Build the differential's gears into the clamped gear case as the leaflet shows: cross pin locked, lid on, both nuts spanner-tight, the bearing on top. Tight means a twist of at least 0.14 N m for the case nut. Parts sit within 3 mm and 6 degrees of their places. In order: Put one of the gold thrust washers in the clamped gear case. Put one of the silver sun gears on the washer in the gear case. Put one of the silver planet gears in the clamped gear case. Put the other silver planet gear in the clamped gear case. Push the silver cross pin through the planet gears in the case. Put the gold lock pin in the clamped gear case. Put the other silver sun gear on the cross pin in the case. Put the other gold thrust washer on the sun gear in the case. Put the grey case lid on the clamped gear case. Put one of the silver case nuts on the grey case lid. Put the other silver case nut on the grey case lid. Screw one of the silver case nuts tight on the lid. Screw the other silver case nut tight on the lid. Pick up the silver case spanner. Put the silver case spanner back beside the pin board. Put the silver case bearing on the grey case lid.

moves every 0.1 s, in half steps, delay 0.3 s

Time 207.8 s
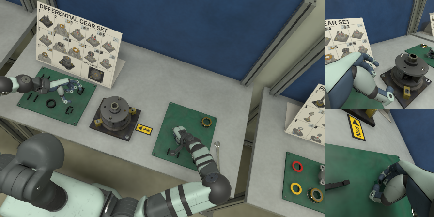C564 R552795353499600502470498595004t514527591i515550591m505537562r492534556e564698278 L438750380566567465453501412039t512496597i513425598m506464562r492466555e337713333

hold
Rt501504499m500500497
Rm500500497r500500498
Rr500500498
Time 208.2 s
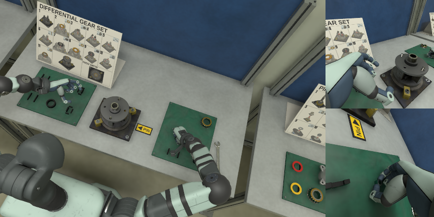C564 R552795353499600502470498595004t514526590i516549591m505537561r492534554e564698278 L438750380566567465453500412039t512496597i513425598m506464562r492466555e337713333

Ri500496499m500500497r500500498
hold
R499500498m500500498r500501498
R499494498
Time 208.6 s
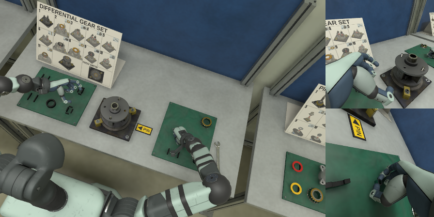C564 R552795353499600502470498595003t515527590i516549591m505537557r492534551e564698278 L438750380566567465453501412039t512496597i513425598m506464562r492466555e337713333

R499486498
R499480498
R499478498t500503499m500501499r500501499
R496468499
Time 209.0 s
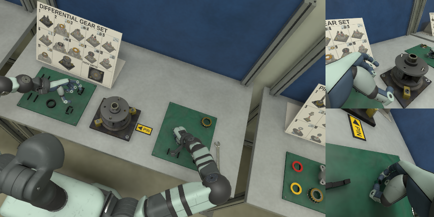C564 R552794353499600501470499595003t515527590i515549591m505537555r492535549e564697278 L438750380566567465453500412039t512496597i513425598m506464562r492466555e337713333

R492454503499498498500
R480436509499492498500
R465422514500486500500
R442428528500478500500
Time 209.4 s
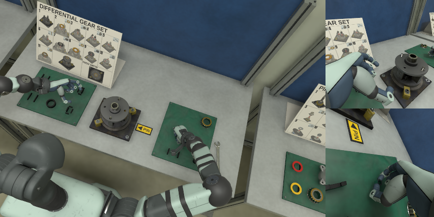C564 R552787354500600501469499595003t515527590i515549591m505538554r492536548e563693276 L438750380566567465453500412039t512496597i513425598m506464562r492466555e337713333

R420446537500472500500
R409456543500468500500
R408458545500466500500
R409458545501466502500e465486554
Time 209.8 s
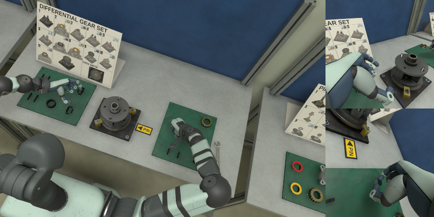C564 R543774358500600501458499591003t515527590i515549591m505538554r492536548e557685279 L438750379566567465453501412039t512496597i513425598m506464562r492466555e337713333

R411458542501468502500e465490552
R409458543500468500500e458492556
R409462543500466500500
R405468544501466502500
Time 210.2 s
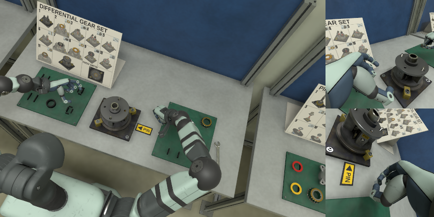C564 R523765368499600501437499578003t515527590i515549591m505538554r492536548e549681290 L438750380566567465453500412039t512496597i513425598m506464562r492466555e337712333

R405480544501466502500
R406494546500464500500
R408504545502464499500
R423508536502472499500
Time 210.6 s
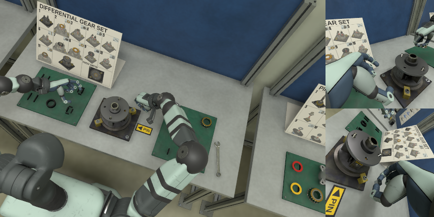C564 R500758378499600500418499557003t515527590i515549591m505538554r492536548e538680302 L438750380566567465453500412039t512496597i513425598m506464562r492466555e337712333

R443506525501480502500
R468502513501488502500
hold
hold
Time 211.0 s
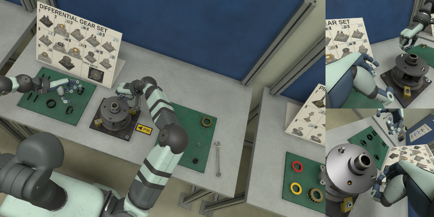C564 R484759386500600500408500540003t515527590i515549591m505538554r492536548e527686314 L438750380566566465453500412039t512496597i513425598m506464562r492466555e337712333

hold
hold
hold
R501500497
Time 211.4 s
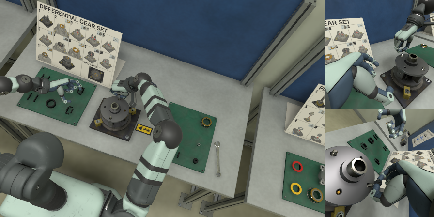C564 R482760387499600500407499536003t515527590i515549591m505538554r492536548e526686315 L438750380566567465453501412039t512496597i513425598m506464562r492466555e337712333

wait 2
R503504495
R503506495
R500508494
R500508494
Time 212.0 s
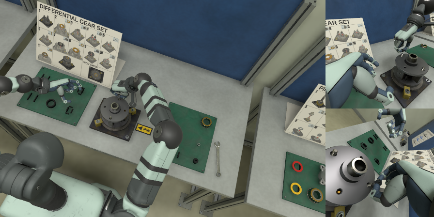C564 R482761387499600500407499536003t515527590i515549591m505538554r492536548e526686315 L438750380566566465453501412039t512496597i513425598m506464562r492466555e337712333

R501510496
R501508497
R501508497
R501508497
